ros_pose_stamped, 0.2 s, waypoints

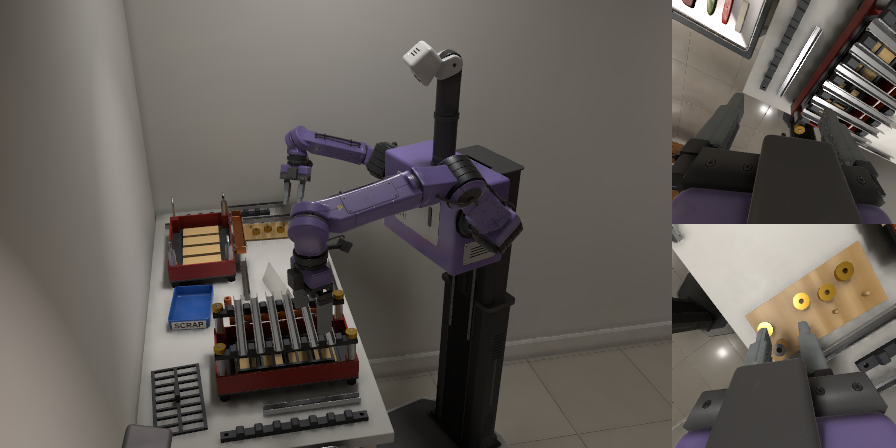R 245 -539 983, 29 30 -91, 72 -69 0, 35. L 601 300 1162, 0 0 -100, 0 -100 0, 94. Base. Camera 1119 1344 1975, -43 -78 -46, -87 49 -1
right_pose: {position: {x: 0.2445, y: -0.5388, z: 0.9831}, orientation: {x: -0.899, y: -0.382, z: -0.198, w: 0.082}}
right_gripper: {position: 0.0354}
left_pose: {position: {x: 0.6010, y: 0.3004, z: 1.1619}, orientation: {x: 1.000, y: 0.000, z: 0.000, w: 0.000}}
left_gripper: {position: 0.0940}
base: {forward: 0.0000, left: 0.0000, turn_left: 0.000}

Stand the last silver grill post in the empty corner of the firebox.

right_pose: {position: {x: 0.2145, y: -0.5483, z: 0.9727}, orientation: {x: -0.889, y: -0.403, z: -0.197, w: 0.090}}
left_pose: {position: {x: 0.6014, y: 0.3003, z: 1.1619}, orientation: {x: 1.000, y: 0.000, z: 0.000, w: 0.000}}
